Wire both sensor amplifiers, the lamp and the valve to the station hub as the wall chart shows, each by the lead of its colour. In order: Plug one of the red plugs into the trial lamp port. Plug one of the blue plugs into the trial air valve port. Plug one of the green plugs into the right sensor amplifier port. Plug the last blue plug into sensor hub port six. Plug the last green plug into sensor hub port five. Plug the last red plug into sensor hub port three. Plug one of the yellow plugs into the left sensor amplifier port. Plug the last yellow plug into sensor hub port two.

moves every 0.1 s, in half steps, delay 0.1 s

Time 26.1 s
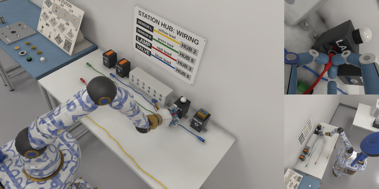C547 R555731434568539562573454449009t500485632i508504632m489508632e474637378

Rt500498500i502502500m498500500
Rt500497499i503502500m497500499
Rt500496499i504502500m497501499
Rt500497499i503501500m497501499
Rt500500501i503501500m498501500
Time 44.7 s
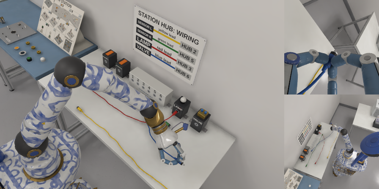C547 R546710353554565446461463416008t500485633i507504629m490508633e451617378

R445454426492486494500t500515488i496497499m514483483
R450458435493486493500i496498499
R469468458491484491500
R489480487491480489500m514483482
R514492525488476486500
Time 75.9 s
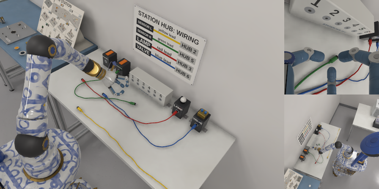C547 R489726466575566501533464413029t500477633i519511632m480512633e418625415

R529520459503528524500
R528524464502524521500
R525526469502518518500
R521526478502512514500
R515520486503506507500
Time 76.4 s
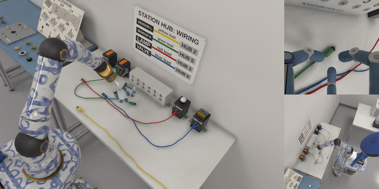C547 R496732456560579487520470407029t500477633i519511632m480512633e429626413

R509514494
R504508498500502500500e497506508
hold
hold
hold
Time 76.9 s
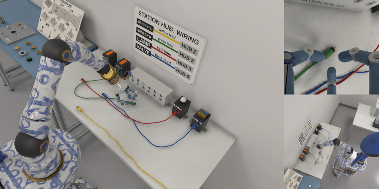C547 R497735455558580486518471406029t500477633i519511632m480512633e431628414

R499498502500496497500
R495496504499492494500
R492494504498486489500
R489492505496482485500
R487490508497478480500
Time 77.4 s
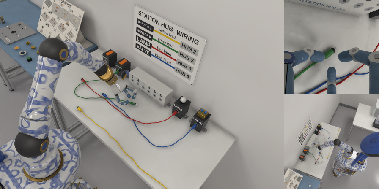C547 R497734456563577490524469408029t500477633i519511632m480512633e428627414

R485488507497474476500
R484488508499472474500
R484486508500472473500
R484488508501472474500
R483488507503472475500
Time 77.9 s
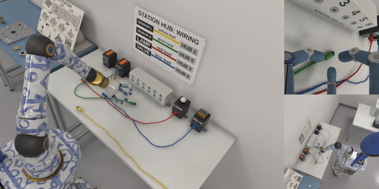C547 R493730458579561506537461416029t500477633i519511632m480512633e417626416

R484488506503472475500
R485488507505472476500
R485490507505470479500
R485492507506468485500
R485494504503468492500
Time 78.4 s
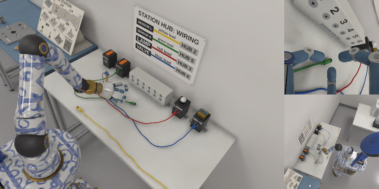C547 R489727461584544530550455426029t500477633i519511632m480512633e410626417

R484496501501466498500
R483498500498464503500
R484500498495464507500e527478473
R486498500494464508500
R486498500493464510500
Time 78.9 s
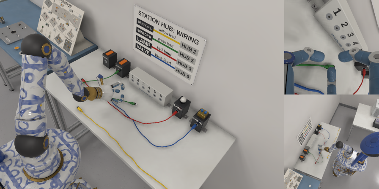C547 R484727462571546554571456445029t500477633i519511632m480512633e416623412

R487500498491462509500
R487498498493462507500
R484498498493462507500
R486498500491462506500
R486498500491462506500
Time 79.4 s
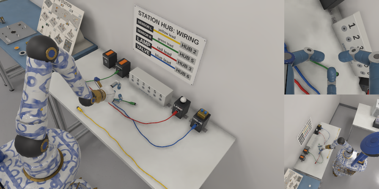C547 R479727462546554570587458474029t500477633i519511632m480512633e425618403

R486498502489464505500
R487500501489464505500
R487500501489462505500
R492500501490462503500
R490500503492462501500
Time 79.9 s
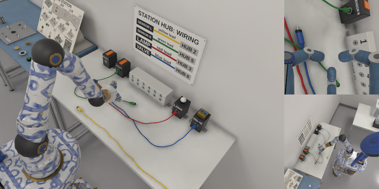C547 R474727463520562576592461508029t500477633i519511632m480512633e432615395

R492502504490462500500
R492502504490462500500e518508503
R492502504490462500500
R490504503490464500500
R490504503491464499500
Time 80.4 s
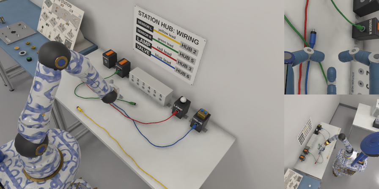C547 R471728464494568573584464541029t500477633i519511632m480512633e437616394

R488504503491462499500
R487502505491462499500
R488502503490464497500
R489504505491464496500
R489504505491462496500
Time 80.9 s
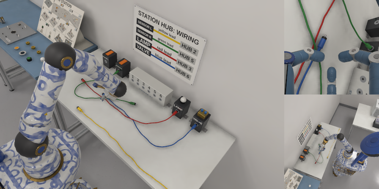C547 R467729464473574561565467569029t500477633i519511632m480512633e440619397

R488504503492464497500
R488502503493464495500
R487506505493466495500
R488510506493470495500
R488516506495478497500
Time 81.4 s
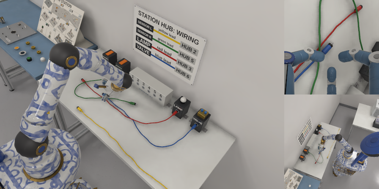C547 R463730465459579545538470588029t500477633i519511632m480512633e441623403

R488518506498484496500
R491518506500490497500
R494514505
hold
hold
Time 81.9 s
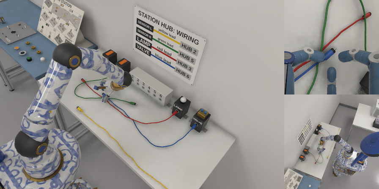C547 R461735466456581539527470592029t500477633i519511632m480512633e442627407

R500500500
hold
R499500502
R496500509500502500500
R491502523500504500500
R485502541500508500500
R481504558500512500500
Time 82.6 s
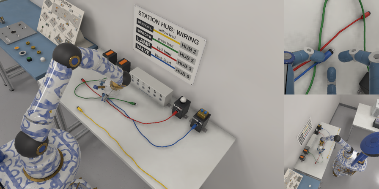C547 R460735469457581540529470591029t500477633i519511632m480512633e442627408

R476504564500514500500
R477504563500512500500
R482504549500510500500
R488502533
R494500515502504501500
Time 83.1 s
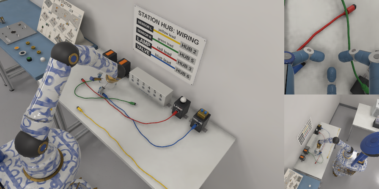C547 R455736484461581543538472588029t500477633i519511632m480512633e438630414

hold
R500500500
hold
hold
R501502498
R502504497500500497500
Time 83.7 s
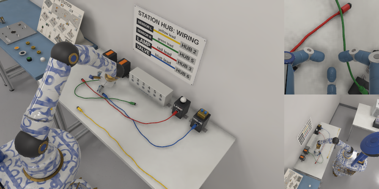C547 R454736486461581544539471587029t500477633i519511632m480512633e438631414

R501506498
R500508500
R500512500
R500512500
R499508502
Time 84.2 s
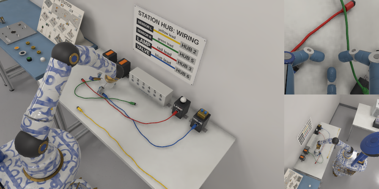C547 R454739485462581544539471587029t500477633i519511632m480512633e438631415

R499506502
R500506500
R500506500
R500506500
R500506500
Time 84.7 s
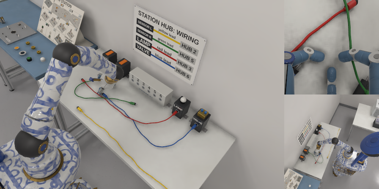C547 R454741486462581544539471587029t500477633i519511632m480512633e438632416

R501506498
R500500500
hold
hold
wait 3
R496500485501494498500
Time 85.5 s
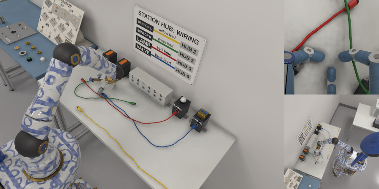C547 R454741486462581544539471587029t500477632i519511632m480512633e438633416

R491500471500490500500
R486498461500486500500t500499501
R489498457500486500500
R503500458500490500500
R521500461
